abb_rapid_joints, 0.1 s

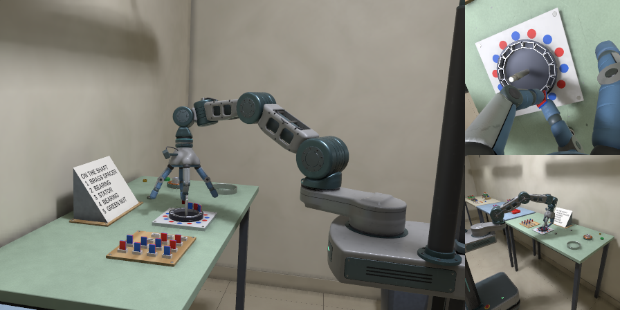R joints 24 3 56 53 -40 79 74, 658 -203 71, -10 19 -98, 46 -86 -21, 1, tips 0 -10 158, 103 0 153, 0 10 158, -105 0 153. Torso joints 568. Base. Camera 186 1176 456, 22 -96 -16, -97 -23 5
MoveAbsJ [23.6,3.3,55.7,52.8,-39.8,78.8,73.8], vmax, fine, tool0;
g_MoveTo 1.4;
Set_thumb [0.0,-10.4,158.0];
Set_index [102.5,0.0,153.2];
Set_middle [0.0,10.0,158.1];
Set_ring [-104.8,0.0,152.6];
Set_torso [568.5];
Set_base [0.0,0.0,0.0];

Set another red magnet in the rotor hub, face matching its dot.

MoveAbsJ [25.8,-0.2,55.4,54.3,-35.6,77.7,71.1], vmax, fine, tool0;
g_MoveTo 0.0;
Set_thumb [0.0,-4.2,155.0];
Set_index [102.3,0.0,153.4];
Set_middle [0.0,0.1,153.1];
Set_ring [-104.5,0.0,152.8];
